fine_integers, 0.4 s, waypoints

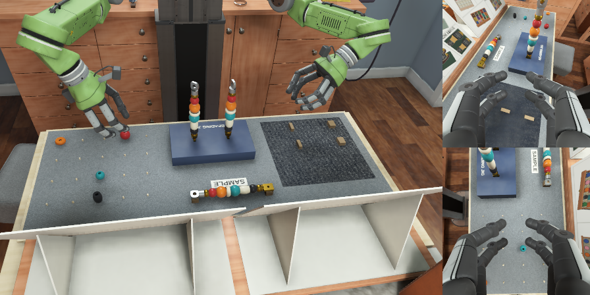R 585 -244 181, 0 43 -91, 100 0 0, 30, tips 18 -23 147, 18 23 147, -18 23 146, -18 -23 147. L 523 237 179, 19 -75 -64, -97 -25 0, 29, tips 18 23 147, 18 -23 147, -18 -23 147, -18 23 147. Base. Camera 1249 -132 757, -69 16 -71, 16 99 6
58506,-24369,18069,-19788,-19809,-4461,3003,1844,-2306,14665,1842,2297,14702,-1842,2320,14650,-1842,-2326,14676,52291,23700,17891,19375,-14939,9103,2947,1836,2285,14666,1842,-2262,14668,-1842,-2314,14660,-1842,2327,14665,0,0,0

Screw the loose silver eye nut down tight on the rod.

58504,-24353,18066,-19787,-19807,-4465,2975,1844,-2270,14695,1842,2305,14697,-1842,2311,14655,-1842,-2400,14668,51916,25670,16486,19630,-13730,10177,2924,1836,2272,14664,1842,-2233,14671,-1842,-2354,14698,-1842,2319,14671,1,4,-1
